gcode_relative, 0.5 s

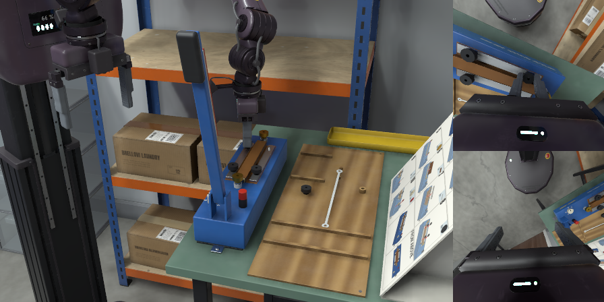R 267 -33 325, 0 0 -100, 0 100 0, 110. L 202 398 89, -1 -1 -100, -72 69 0, 22. Base. Camera 1037 -448 676, -65 60 -46, 69 72 -3

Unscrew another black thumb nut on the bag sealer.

T2 G91 G1 X-0.7 Y-0.1 Z-0.3 A-0.1 B0.0 C-31.1 S33.5
